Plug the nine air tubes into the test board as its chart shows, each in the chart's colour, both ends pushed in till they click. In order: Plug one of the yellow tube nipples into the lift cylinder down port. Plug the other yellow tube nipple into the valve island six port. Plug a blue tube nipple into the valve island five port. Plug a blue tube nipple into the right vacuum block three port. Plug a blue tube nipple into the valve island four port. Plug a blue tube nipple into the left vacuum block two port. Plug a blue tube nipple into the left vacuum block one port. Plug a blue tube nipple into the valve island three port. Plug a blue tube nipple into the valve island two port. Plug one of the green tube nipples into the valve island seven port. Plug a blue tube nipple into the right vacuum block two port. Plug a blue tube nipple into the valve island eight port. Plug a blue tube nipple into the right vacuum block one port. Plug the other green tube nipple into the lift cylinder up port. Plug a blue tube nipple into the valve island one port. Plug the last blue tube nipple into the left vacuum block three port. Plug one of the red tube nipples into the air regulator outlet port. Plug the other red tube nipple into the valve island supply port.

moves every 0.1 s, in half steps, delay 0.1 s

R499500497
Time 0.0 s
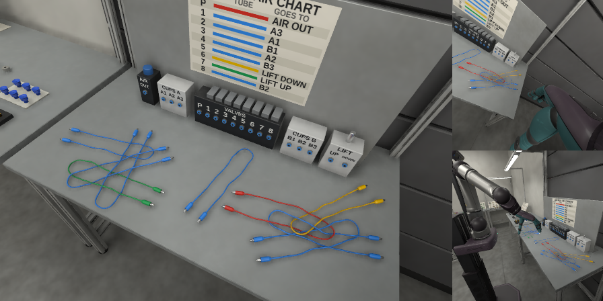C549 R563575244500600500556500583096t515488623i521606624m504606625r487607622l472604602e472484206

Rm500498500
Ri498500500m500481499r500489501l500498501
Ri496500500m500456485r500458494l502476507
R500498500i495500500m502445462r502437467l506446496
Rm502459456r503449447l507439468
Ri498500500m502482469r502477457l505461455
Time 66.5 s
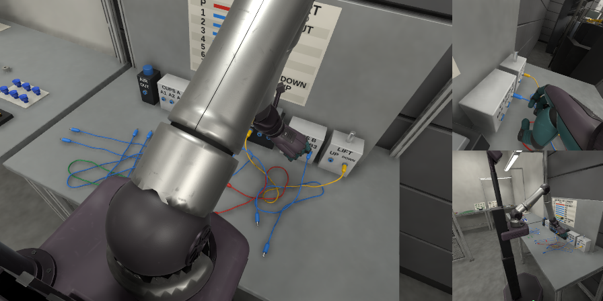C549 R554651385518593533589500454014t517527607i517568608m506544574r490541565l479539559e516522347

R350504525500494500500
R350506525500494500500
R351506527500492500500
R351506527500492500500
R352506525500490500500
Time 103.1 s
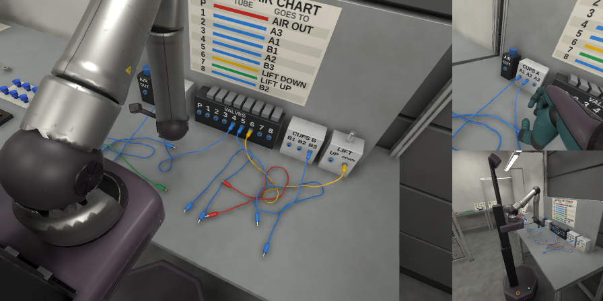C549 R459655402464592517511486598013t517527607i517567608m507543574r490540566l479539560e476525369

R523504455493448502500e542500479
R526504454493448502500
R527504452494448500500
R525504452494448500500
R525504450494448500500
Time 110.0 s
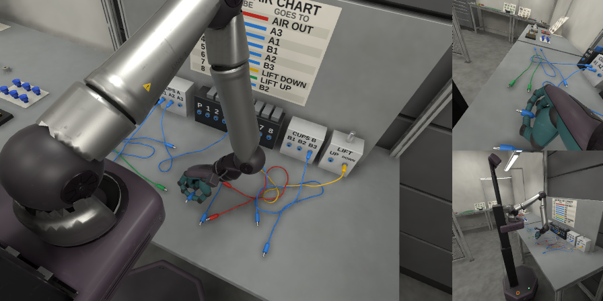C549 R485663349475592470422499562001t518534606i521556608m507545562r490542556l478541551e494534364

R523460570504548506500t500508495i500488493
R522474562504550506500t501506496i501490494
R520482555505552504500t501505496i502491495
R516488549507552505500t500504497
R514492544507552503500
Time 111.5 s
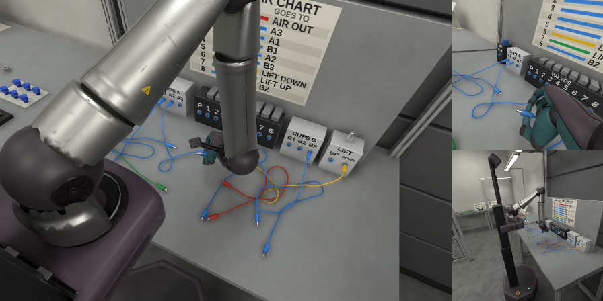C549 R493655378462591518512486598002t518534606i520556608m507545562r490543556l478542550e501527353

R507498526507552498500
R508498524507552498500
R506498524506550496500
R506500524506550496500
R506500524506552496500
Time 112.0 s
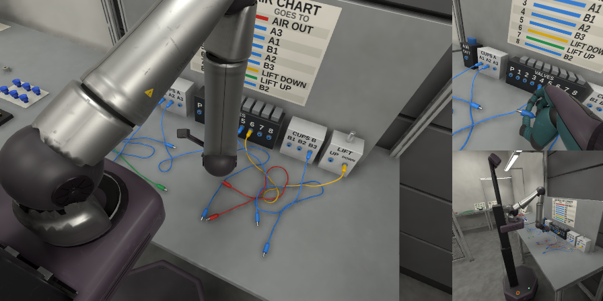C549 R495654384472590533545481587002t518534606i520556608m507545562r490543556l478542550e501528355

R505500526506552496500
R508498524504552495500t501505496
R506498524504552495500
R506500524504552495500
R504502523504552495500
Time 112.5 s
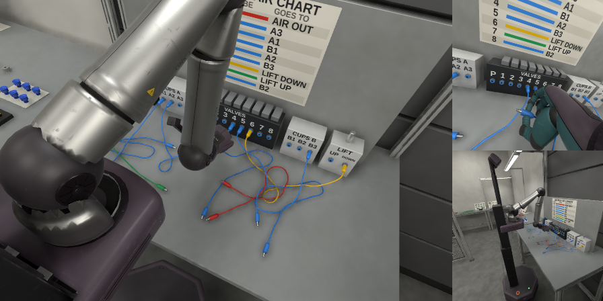C549 R497654390488589543571477567002t519534606i520556608m507545562r490543556l478542550e496530360

R506502524505552493500
R505500526503552493500
R507500526503552493500
R505500526502552494500t500506496i501490494
R505502526502552494500t500508495i501488493m500500501
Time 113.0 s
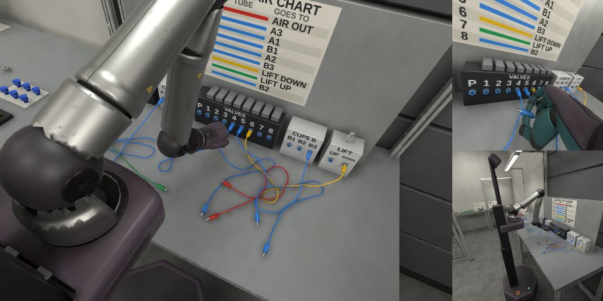C549 R499655396508588546588473538002t519534606i520556608m507545562r490543556l478542550e489533367

R505502526500552494500t500507496i501489494
R505504526500552494500t500505497i501491495
R505504526500550494500
R507506528500550494500
R507506528498552493500t502505496
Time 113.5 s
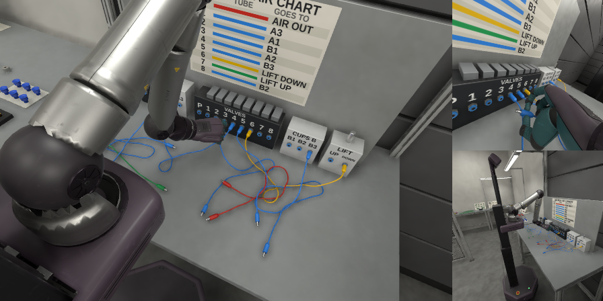C549 R501655401526587541595469505002t518534607i521555608m507545563r490543556l478542550e483536372

R507510528498552493500
R505512527498552493500
R505520527498550493500
R505528527498548495500
R506532530498538495500
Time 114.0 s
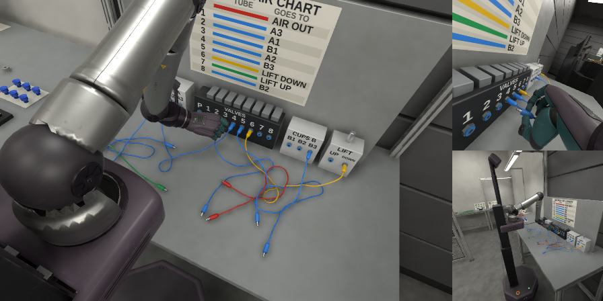C549 R503658407543586528589464473002t520534606i520555608m507545563r490543556l478542550e479544377

R510530536499524497500
R513522533
R511512523
hold
hold
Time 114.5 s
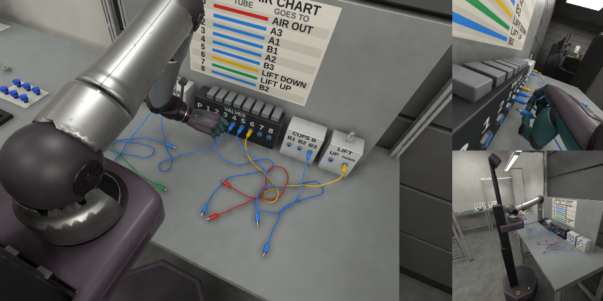C549 R505663413548585521584463462002t520534606i520555608m507545563r490543556l478542550e478551380

R501500498
hold
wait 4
R501498496
hold
Rt499504497
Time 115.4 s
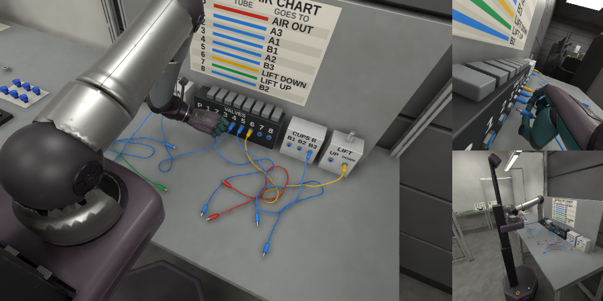C549 R505663413547585521585463462002t520534606i520555608m507545563r490543556l478542550e478551380

hold
hold
hold
R503498499492500504500
R502498501485502507500
R503498503484502509500
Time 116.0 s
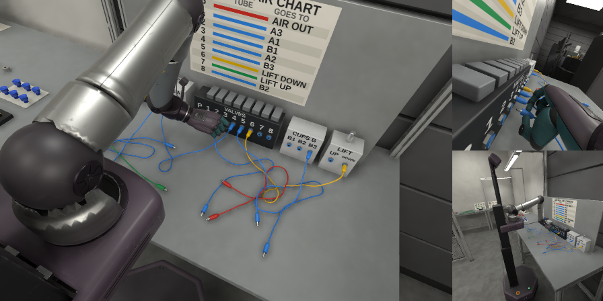C549 R505663413547586520585462463002t520534606i520555608m507545563r490543556l478542550e479551380

R505498504
R505498508
R507498509
R506498513
R508498514
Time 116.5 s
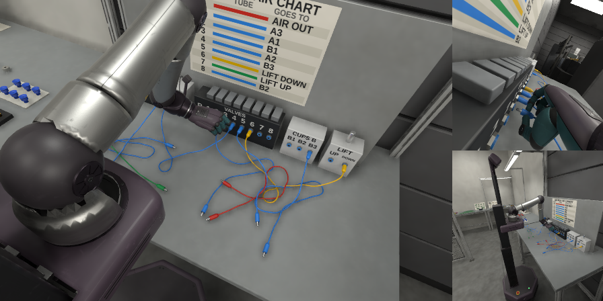C549 R506663415544589514586463464002t520534606i520555608m507545563r490543556l478542550e480551379

R506498517
R506498517
R506498519t500505497
R505500521t500507496i501489493
R505500521t501508495i502487492
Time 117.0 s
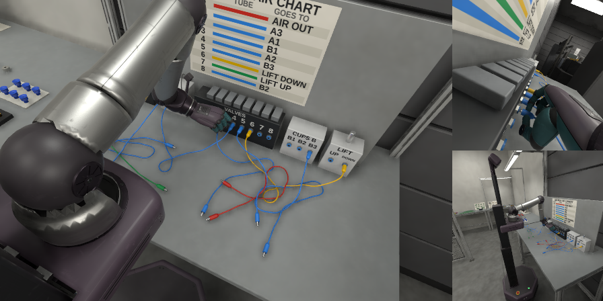C549 R507663417544589514586463464002t519534606i520556608m507545563r490543556l478542550e480552380

R505500521t501510494i501485490
R504498518t502511494i501484489
Rt503513493i504483488
Rt503512493
Ri503483489
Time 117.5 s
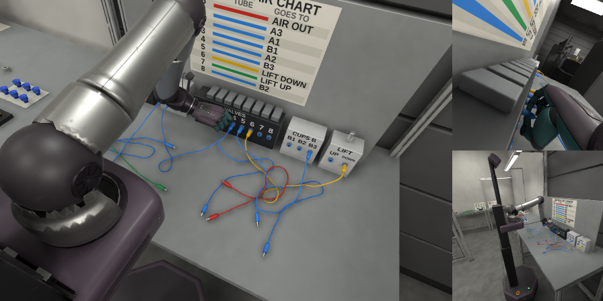C549 R507663419544589514586463464001t517535605i519556608m507545563r490543556l478542550e480553380

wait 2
R500498506t502506497i502491495
R497498501t499500500i500499500
R496498499t500498501i499502500
R495498496t500495501i499503500
Rt500491501i499510499m500499503r500499502l500499501
R496496494t500492501i499510499m500499506r500497503l501498505
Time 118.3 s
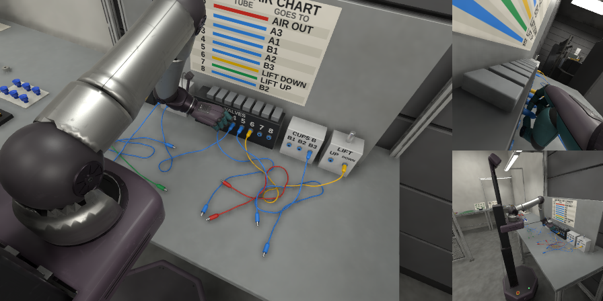C549 R507663419544589514586463464009t517530606i518562608m507545564r490543556l478541551e479552380

R489480489t500497500i499508499r500498506l500499504
R478462483500502500500i500502500m499500506r500499504l501498504
R464450478502512501500i500499500m499499505l500499504
R454448474505526504500i500498500m500499505r500500502l501499504
R447456476506538507500r500500502l500501503
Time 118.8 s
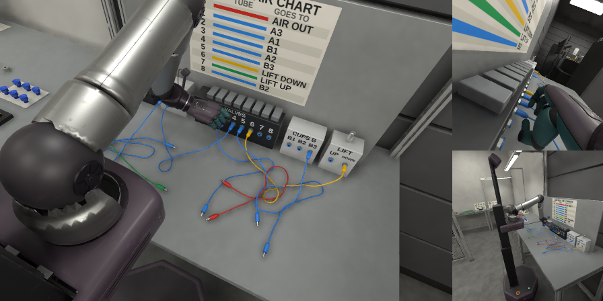C549 R502657416544589513584464460014t517527606i517568608m506543573r490540562l478539558e478547379

R446468478507544509500r500500502l500500502
R448478480507546509500r500500502l500500501
R447488482508546507500r500500502
R448492485508546507500r500500502
R450496485511546506500
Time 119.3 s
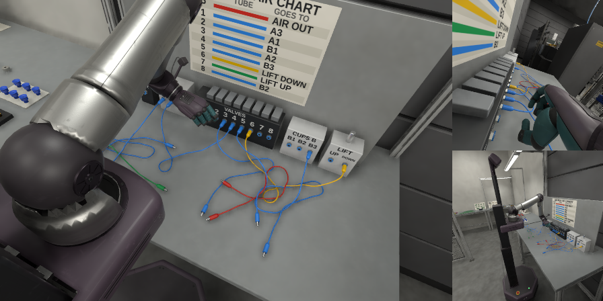C549 R490652412542591504568472432014t517527606i517567608m507543574r490540566l478539559e477546379

R454500487511548506500
R454502487511548506500
R456504488511548504500
R456504488511546504500
R456506488512546502500
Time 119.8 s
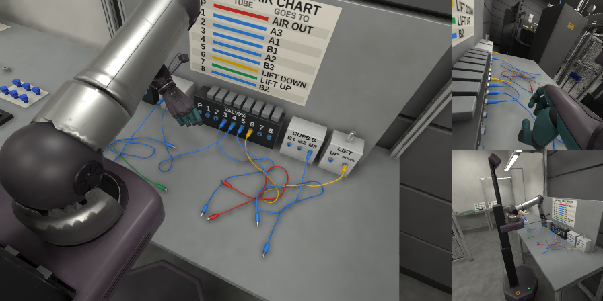C549 R481653410540592498543479412014t517527606i517567608m507543574r490540566l478539559e477550380

R457506488512546502500
R457510488512548502500
R457510488510548502500
R457512488511548500500
R456514488511546500500
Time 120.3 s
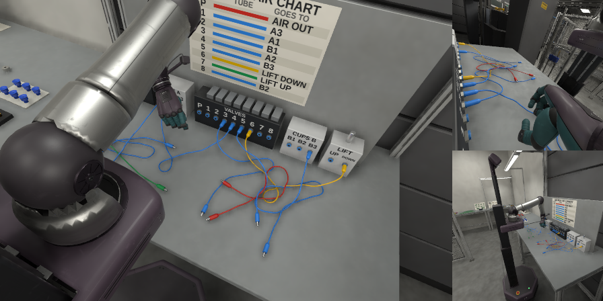C549 R472655408538592493513487402014t517527606i517567608m507543574r490540566l478539559e477554381

R456518486511546498500
R458520486513546499500
R457524488511548498500
R456528488511548498500
R456536488510548495500
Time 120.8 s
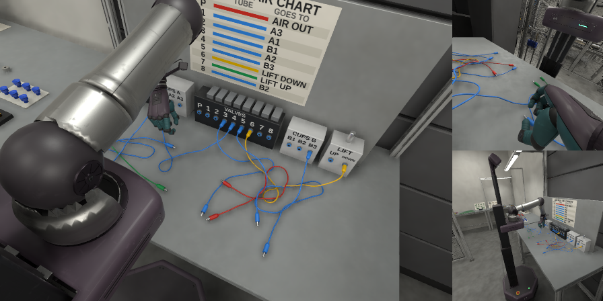C549 R463660406536592488482494402014t517527606i517567608m507543574r490540566l478539559e478558381

R458542486510546495500
R460550487508538496500
R464552487507528498500
R476538491
R488522493503508499500
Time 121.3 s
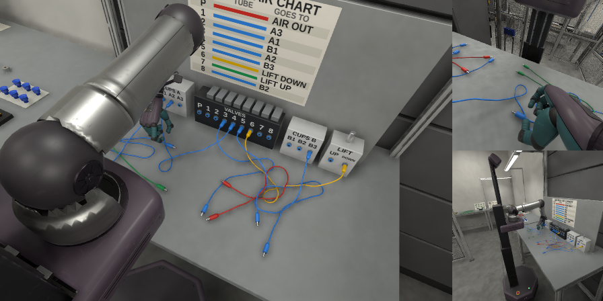C549 R456669404536592484461500408014t517527606i517567608m507543574r490540566l478539559e478564382

hold
hold
hold
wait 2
R516504491
R532510484500502500500
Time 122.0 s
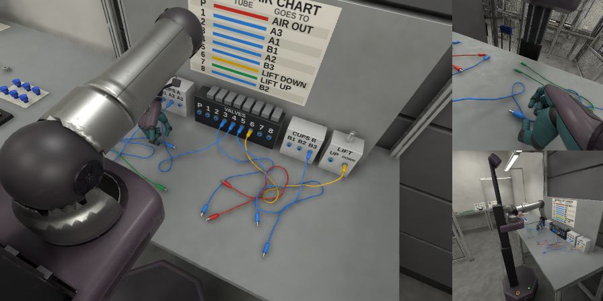C549 R456670404536592484460500408014t517527606i517567608m507543574r490540566l478539559e478565382

R549520478
R552526475502504501500
R542532479
R526532486
R514524492500500500500
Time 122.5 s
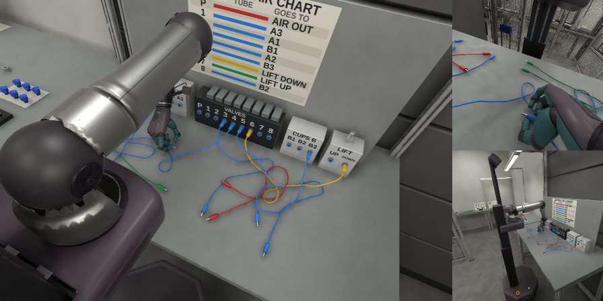C549 R465675400535592484458500409014t517527606i517567608m507543574r490540566l478539559e484566380

R505514498
R496506499
R489502502
R482502504
R479502505m499501501
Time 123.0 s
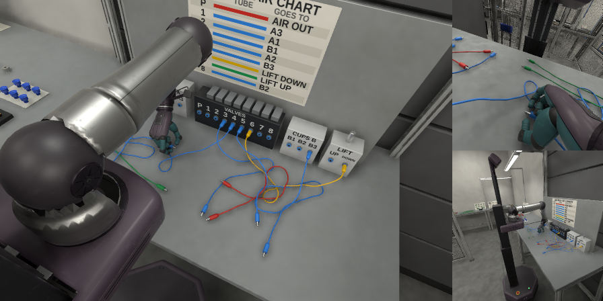C549 R464676400535592484459500409013t517527606i517567608m507543573r490540566l478539559e483568381

R479504505
R482504504m499501502
R486504503m500500502
R493504502m500500502
hold
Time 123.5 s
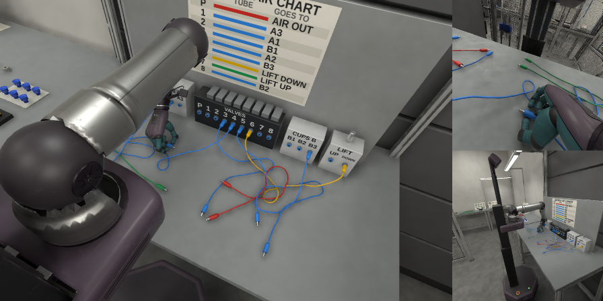C549 R461677401536592484459500409013t518527606i518567607m506544575r490540566l478539559e481569382

Rm501500500
R499504497m500500499
Rm500500499
hold
Rt498499501i499500501
Rt499504501i500496501
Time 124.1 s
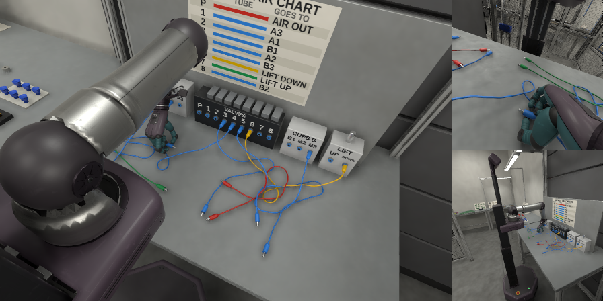C549 R461677401536592484459500409013t518527606i518567607m506544574r490540566l478539559e481569382

R496504500
Ri500495500
R496504500t499503500i500495500
Ri500495500
Rt499502500i501495500
